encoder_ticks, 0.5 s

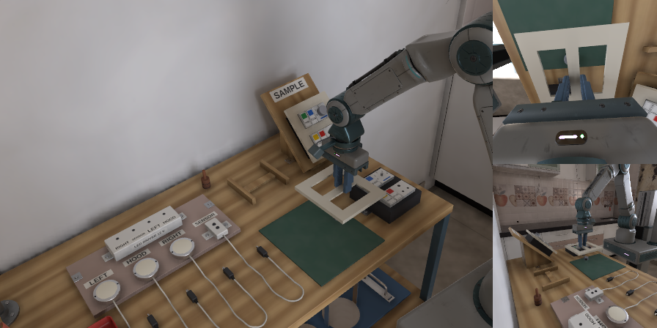R joints -11 20 0 114 0 45 94, 496 86 92, 1 0 -100, 99 12 1, 20. Torso joints 462. Base. Camera -208 698 886, 71 -35 -61, -51 -86 -9
1919,2280,2044,3349,2052,2558,3119,20,462,0,0,2048

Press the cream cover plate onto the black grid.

2059,2239,2001,3424,2071,2525,2929,12,462,0,0,2048
